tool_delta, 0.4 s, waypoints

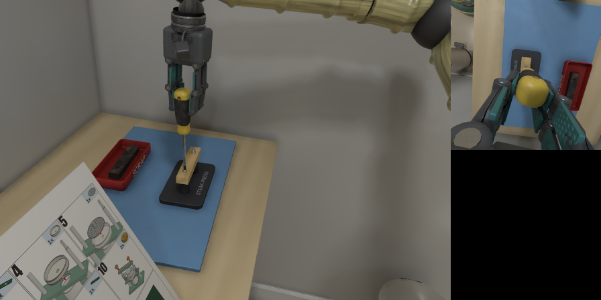R -59 307 680, -1 100 0, -94 -1 34, 31. Base. Camera 1360, 4 53 85, 100 -7 0

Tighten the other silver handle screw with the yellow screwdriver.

R500497508500500598490 B500500500
